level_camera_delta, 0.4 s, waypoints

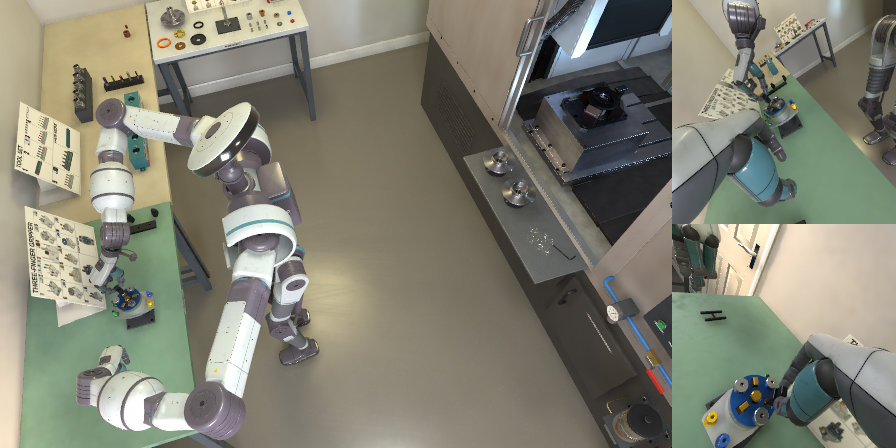R -895 1616 772, 0 100 0, -74 0 -68, 4, tips 22 41 153, 24 74 155, 9 55 80. L -780 1611 466, 0 100 -1, 34 0 -94, 19, tips 22 -31 153, 23 -85 155, 9 -55 93. Base. Camera 1805, -4 84 53, 100 5 0

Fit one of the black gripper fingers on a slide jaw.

R499502500492497496496t501508498i501492498m500500500 L500500500500501500499t500500500i500500500m500500500 B500500500
